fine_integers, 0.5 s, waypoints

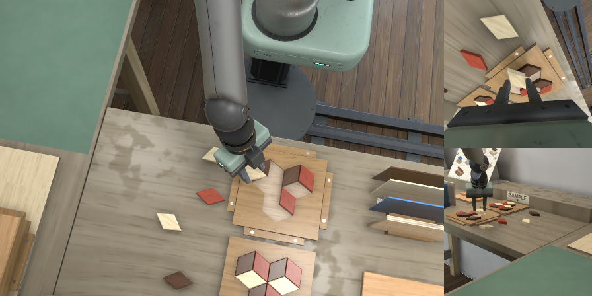R 464 -10 65, 21 30 -93, -82 58 0, 33. Camera 700 -30 990, -28 -6 -96, -19 98 0
46424,-994,6506,-12873,24841,2409,3259

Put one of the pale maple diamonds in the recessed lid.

47573,2785,4781,-13966,24258,2715,2159
